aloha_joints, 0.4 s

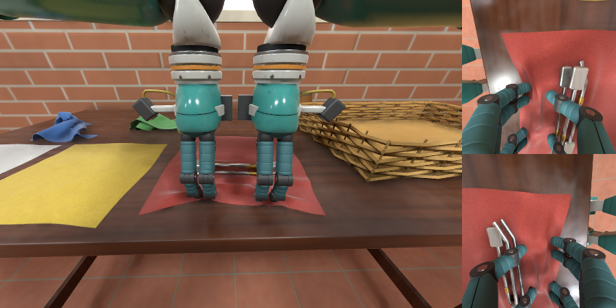R joints 92 45 -71 116 81 -89 -88, 391 -54 17, -4 1 -100, -100 4 4, 38, tips 0 -28 145, 12 26 146, -12 27 146. L joints 96 44 -75 113 -97 86 88, 393 40 17, -4 0 -100, 100 -3 -4, 25, tips 0 20 144, 12 -21 147, -12 -22 147. Torso joints 419. Base. Head 0 29. Camera 191 0 177, 88 0 -48, 0 -100 0
[1.670, 0.762, -1.317, 1.980, -1.697, 1.500, 1.543, 0.19, 0.000, 0.020, 0.144, 0.012, -0.021, 0.147, -0.012, -0.022, 0.147, 1.601, 0.791, -1.246, 2.022, 1.406, -1.554, -1.536, 0.30, 0.000, -0.028, 0.145, 0.012, 0.026, 0.146, -0.012, 0.027, 0.146, 0.419, 0.000, 0.000, 0.000, 0.001, 0.500]

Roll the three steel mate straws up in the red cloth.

[1.669, 0.752, -1.319, 1.946, -1.680, 1.504, 1.518, 0.22, 0.000, 0.023, 0.145, 0.012, -0.022, 0.147, -0.012, -0.021, 0.147, 1.597, 0.787, -1.245, 1.992, 1.428, -1.553, -1.564, 0.06, 0.000, -0.011, 0.142, 0.012, 0.013, 0.144, -0.012, 0.013, 0.144, 0.419, 0.000, 0.000, 0.000, 0.001, 0.500]
